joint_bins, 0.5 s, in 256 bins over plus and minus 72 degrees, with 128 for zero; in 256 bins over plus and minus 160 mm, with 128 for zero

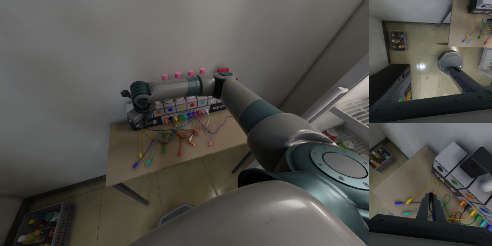R joints 76 25 -83 110 63 -84 56, 607 -22 160, 28 15 -95, 47 -88 0, 12. L joints -3 122 21 105 -50 100 -154, 406 477 505, -12 -4 -99, 3 -100 3, 128. Torso joints 813. Base. Head -27 50. Camera 124 -33 684, 58 -29 -76, -45 -89 0

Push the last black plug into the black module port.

127 111 129 95 121 122 158 0 128 128 128 128 128 128 128 255 128 128 128 128 128 128
